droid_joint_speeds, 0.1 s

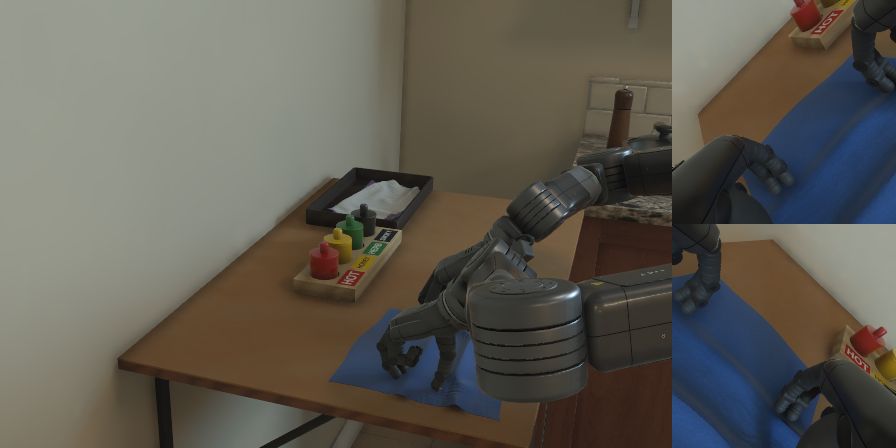R joints 67 34 -80 117 -146 81 -110, 453 -62 915, 3 1 -100, 98 19 3, 41, tips 16 18 124, 23 74 125, 6 74 124, -10 41 64, -21 40 58. L joints 88 43 -105 119 40 -64 80, 457 111 916, 4 -1 -100, -98 21 -4, 43, tips 17 -18 124, 24 -76 125, 6 -77 125, -10 -40 65, -21 -39 59. Torso joints 320. Base. Camera 179 1085 1531, 36 -86 -36, -92 -39 1

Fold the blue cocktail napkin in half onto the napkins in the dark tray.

[0.02, 0.00, 0.01, -0.03, 0.03, -0.02, -0.03, 0.59, -0.009, -0.067, 0.014, 0.007, 0.015, 0.017, 0.000, 0.019, 0.023, 0.001, 0.000, 0.014, -0.012, -0.007, 0.014, 0.01, -0.02, 0.01, -0.06, 0.03, 0.03, -0.04, 0.84, -0.001, -0.012, -0.011, -0.001, 0.017, -0.006, 0.000, 0.018, -0.005, 0.000, 0.000, 0.000, 0.010, 0.000, -0.014, 0.000, 0.000, 0.000, 0.00]
